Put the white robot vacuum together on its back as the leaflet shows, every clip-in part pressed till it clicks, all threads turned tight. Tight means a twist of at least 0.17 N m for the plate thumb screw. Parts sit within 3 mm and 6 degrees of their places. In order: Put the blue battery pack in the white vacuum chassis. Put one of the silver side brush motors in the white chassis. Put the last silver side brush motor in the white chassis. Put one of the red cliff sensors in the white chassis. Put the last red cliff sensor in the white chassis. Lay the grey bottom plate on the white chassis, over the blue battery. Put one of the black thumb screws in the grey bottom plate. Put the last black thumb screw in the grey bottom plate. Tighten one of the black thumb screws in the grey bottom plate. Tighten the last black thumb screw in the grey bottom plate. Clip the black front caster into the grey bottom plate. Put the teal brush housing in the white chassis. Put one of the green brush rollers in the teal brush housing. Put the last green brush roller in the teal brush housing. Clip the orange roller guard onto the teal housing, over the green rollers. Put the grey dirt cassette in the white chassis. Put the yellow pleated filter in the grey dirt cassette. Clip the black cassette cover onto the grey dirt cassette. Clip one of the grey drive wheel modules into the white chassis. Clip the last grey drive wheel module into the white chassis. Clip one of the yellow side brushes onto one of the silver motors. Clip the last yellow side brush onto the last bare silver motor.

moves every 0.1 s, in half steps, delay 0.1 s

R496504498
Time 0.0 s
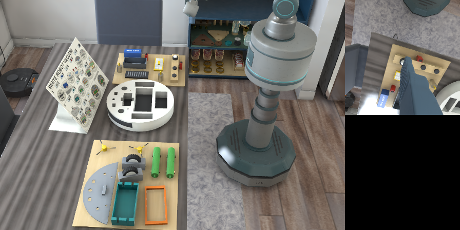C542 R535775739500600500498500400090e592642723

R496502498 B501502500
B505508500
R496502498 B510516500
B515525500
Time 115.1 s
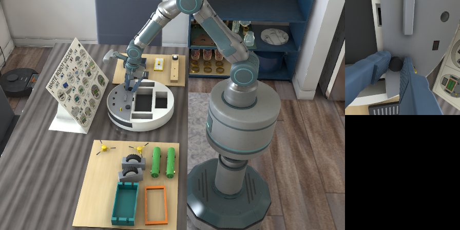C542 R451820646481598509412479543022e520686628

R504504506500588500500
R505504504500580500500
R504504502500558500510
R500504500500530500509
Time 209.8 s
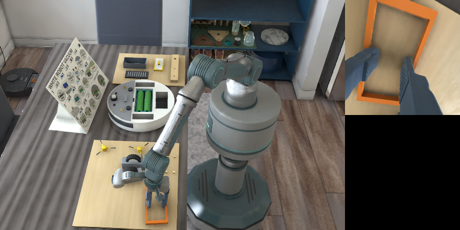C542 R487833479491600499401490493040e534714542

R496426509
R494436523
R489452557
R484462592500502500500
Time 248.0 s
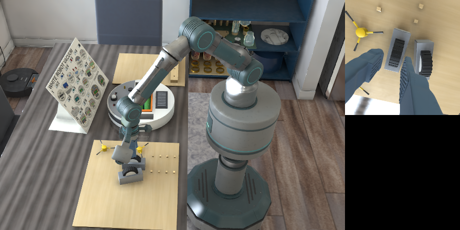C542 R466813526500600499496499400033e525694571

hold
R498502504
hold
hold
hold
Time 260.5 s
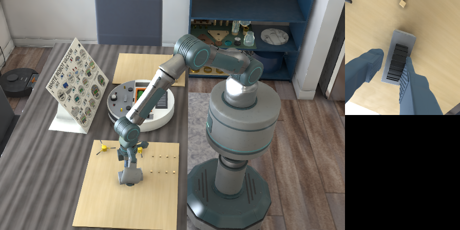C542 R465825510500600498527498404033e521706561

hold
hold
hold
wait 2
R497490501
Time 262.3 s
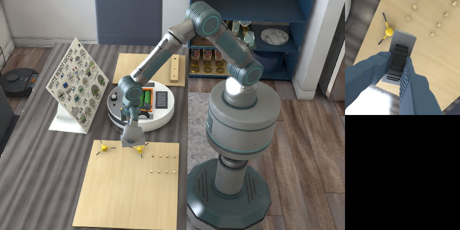C542 R467800543499600497521497402019e530684582

R503496636501508498500
R502496638503506499500
R502498638503506499500
R503496636502506501500
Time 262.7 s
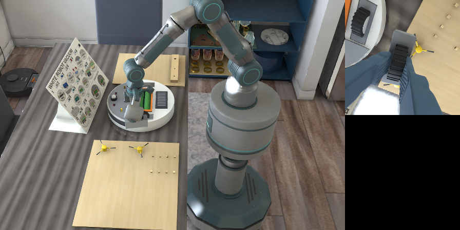C542 R468799574499600497515497401019e534676598

R503496636502508501500
R502496638503508499500
R501496637503506499500
R501496637503506499500
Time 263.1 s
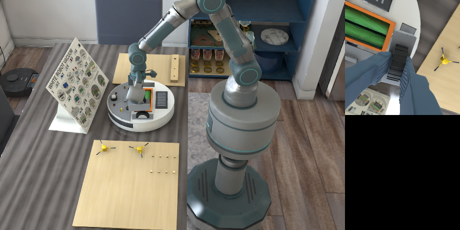C542 R470798601499600497511497401019e537673610

R502496635502506501500
R502498635503508499500
R501498637503508499500
R501504637503508499500
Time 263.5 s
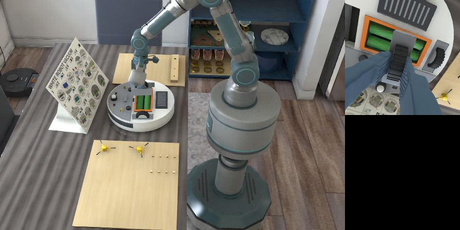C542 R471797628499600497505497400019e539673621

R501512632502506501500
R501530617503506499500
R498544594503504499500
R496550557
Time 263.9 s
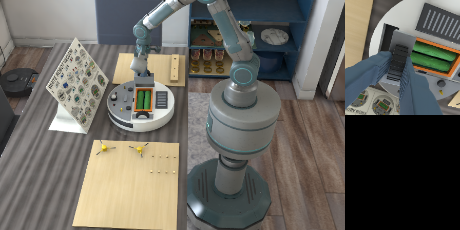C542 R472801652499600497501497400019e536676632

R496544527
R497526505
R498512499
hold
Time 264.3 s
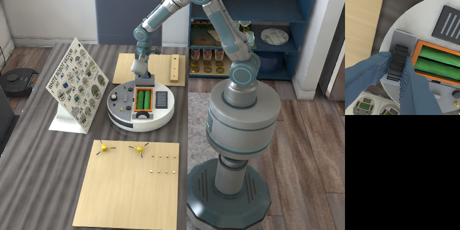C542 R472807655499600498501498400019e533678634

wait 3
R496500498
hold
hold
R496502498
hold
hold
R496508498
R497516497
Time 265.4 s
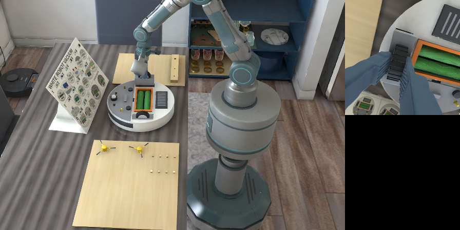C542 R472807655499600498501498400019e532678634

R497522497
R496522498
R496524498
R496524498
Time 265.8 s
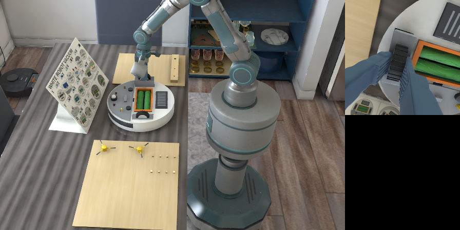C542 R472811655499600498501498400019e530680635

R496518498
R496508498499500502500
R496502498
hold
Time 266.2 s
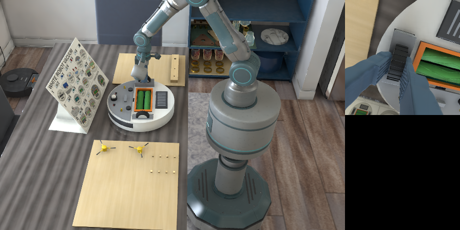C542 R472814655499600498501498400019e529681635

hold
R496510498
R496520498500500500500
R496528498
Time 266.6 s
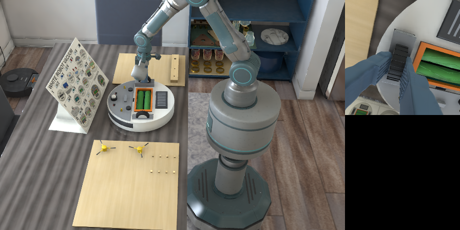C542 R472815655498600498501498400019e528681635

R495532497
R495530497
R495532497
R495530497
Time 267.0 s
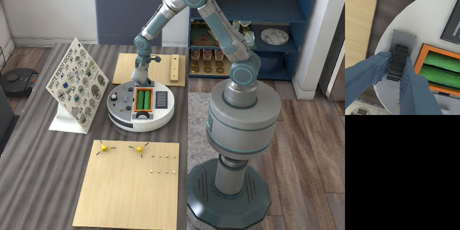C542 R472819655499600498501498400019e526683636

R496528498
R496526498
R496528498
hold
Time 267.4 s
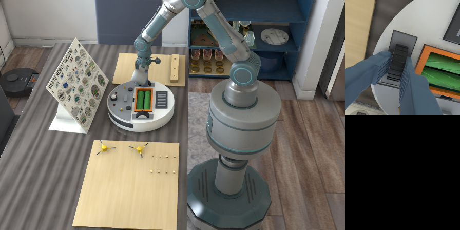C542 R472821655499600499501499400019e525684637

hold
R496518498
R496508498
R496504498
hold
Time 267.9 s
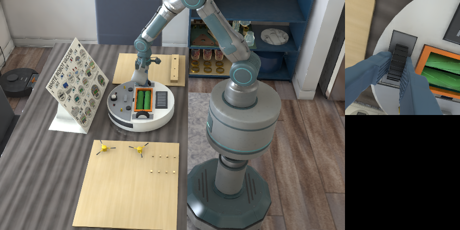C542 R472821655499600499501499400019e525684636

hold
R497504497500500500510
R495502496500500500508
hold
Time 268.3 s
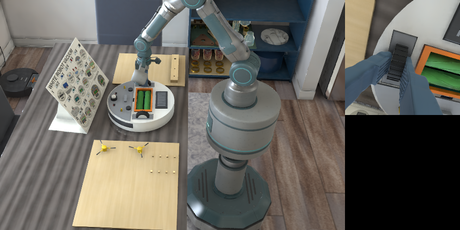C542 R472821655499600499501499400019e525684636

hold
hold
hold
hold
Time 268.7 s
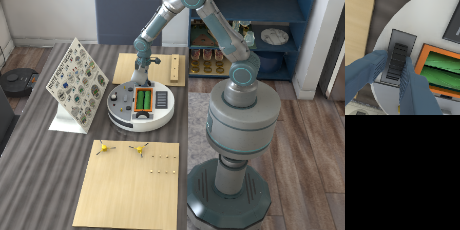C542 R472820655498600499501499400027e525684636

hold
R498486499
R498466499
R497442497
R497434488500502500507
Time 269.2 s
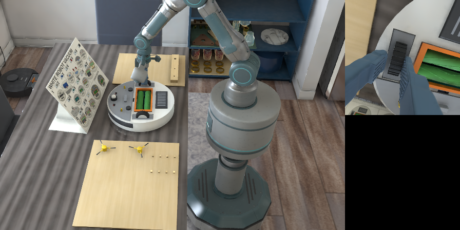C542 R472814655498600499501499400027e529681635

R497442459
R494460427501506498500
R493482391501508498500
R492498371499510497500
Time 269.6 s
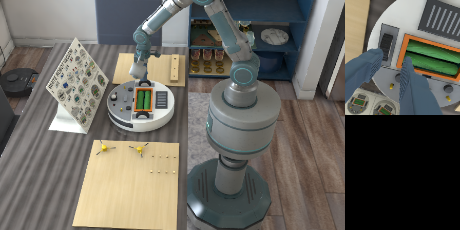C542 R471804642498600499497499400034e534676627

R492510360498510499500
R490514359498510499500
R493518358498510499500
R493520358498510499500
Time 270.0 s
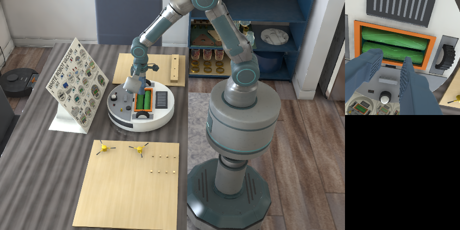C542 R470806617499600500491500400034e533676618

R493520358497510501500
R490518359497510501500
R490518359496510500500
R490520359496510498500
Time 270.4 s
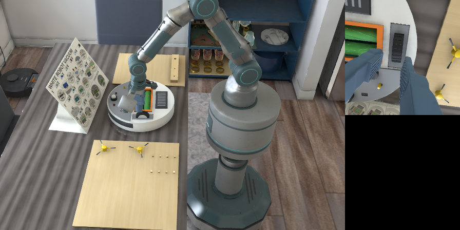C542 R469809589499600500483500401034e531678604

R492526360496510500500
R492534364497510501500
R491550381497508501500
R492562404498506499500
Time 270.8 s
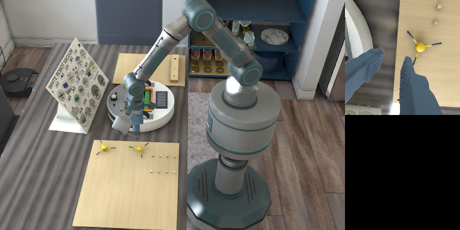C542 R468814561499600500476499403034e527684590

R494564442
R495552473497502501500
R495530496
R497514501
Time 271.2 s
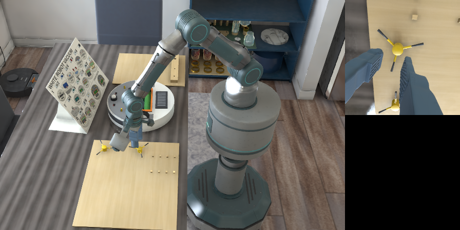C542 R467825550499600499474499403034e521692581

hold
hold
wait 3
R498502504
hold
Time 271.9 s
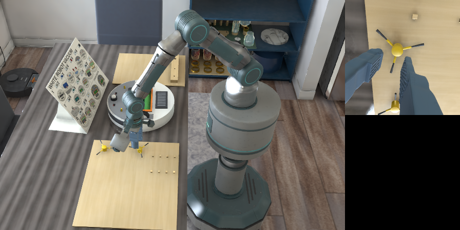C542 R467826550499600499474498403034e520692581

hold
hold
R497516501
R496528498499500497500
R496540498
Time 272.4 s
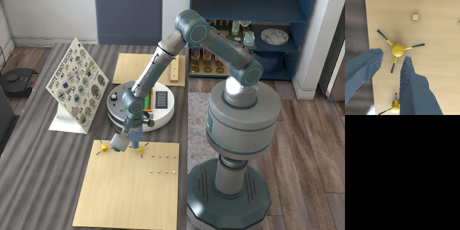C542 R468826551499600499474498403034e520693581

R496540500
R500534504
R499522506
R499514506
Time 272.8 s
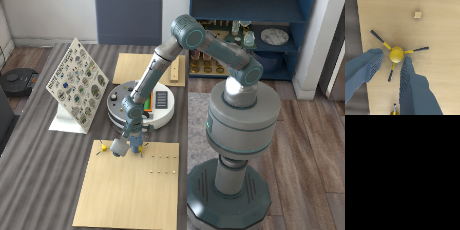C542 R468834551500600498474498403034e516697579

hold
hold
hold
R497502501500500500466
hold
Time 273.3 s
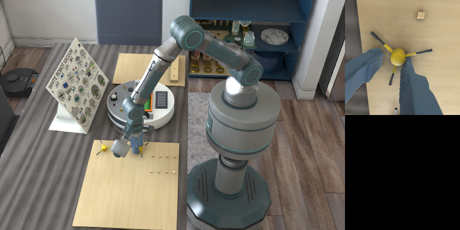C542 R468835551500600498474498403034e516698579

hold
hold
hold
hold
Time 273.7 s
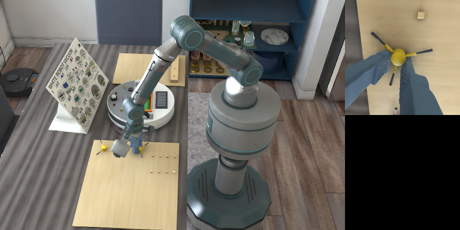C542 R468835551500600498474498403020e516698579

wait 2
R497490501
R497476501
R497450501
R497434503
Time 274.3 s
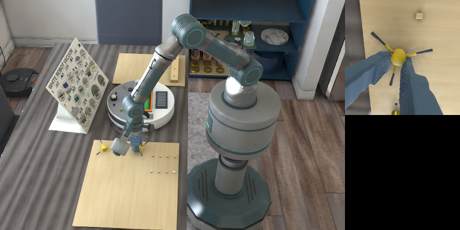C542 R468830551500600498474498403020e519695580

R495428506500496500500
R492438516500488500500
R480450544501466498500
R466458574501444498500
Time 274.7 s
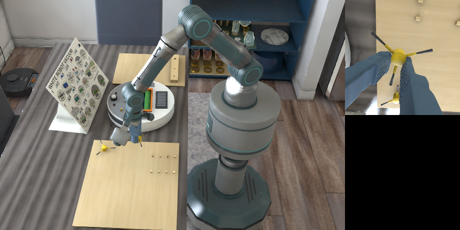C542 R466816555499600498484498401020e524687585

R453468602499424497500
R449480615501414498500
R446490622500408500500
R446496621502408501500
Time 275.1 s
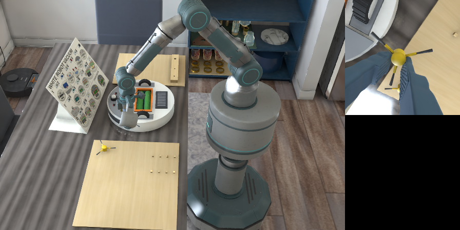C542 R458811573501600498533498406020e522686594

R448500617503410499500
R453506606503418499500
R464512578503440499500
R477516549502464501500
